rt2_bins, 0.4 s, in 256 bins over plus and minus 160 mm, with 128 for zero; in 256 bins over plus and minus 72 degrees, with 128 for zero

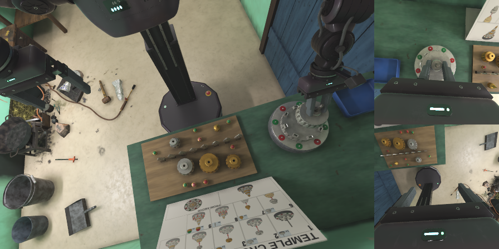R 363 -199 456, 0 0 -100, 0 -100 0, 110. L 493 436 187, 49 0 -87, -1 -100 0, 29. Base. Camera 640 101 778, -35 -10 -93, 23 95 -19

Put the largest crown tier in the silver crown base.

0 128 128 128 128 128 128 0 128 128 84 128 128 128 255 128 128 128
